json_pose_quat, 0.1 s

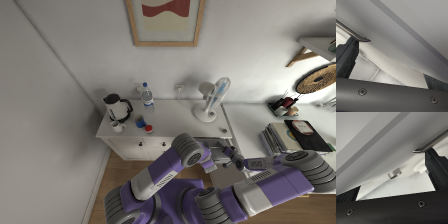R 375 -414 827, 74 4 -67, 29 88 38, 94. L 376 -234 824, 74 -5 -67, -29 88 -38, 94. Camera 46 0 1655, 62 1 -79, 1 -100 0
{"right": {"position": [0.375, -0.414, 0.827], "rotation": [0.390, 0.218, 0.887, 0.118], "gripper": 0.094}, "left": {"position": [0.376, -0.234, 0.824], "rotation": [0.387, -0.217, 0.888, -0.121], "gripper": 0.094}}

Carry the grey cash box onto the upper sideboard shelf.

{"right": {"position": [0.375, -0.402, 0.807], "rotation": [0.386, 0.221, 0.886, 0.132]}, "left": {"position": [0.374, -0.244, 0.808], "rotation": [0.385, -0.221, 0.886, -0.134]}}
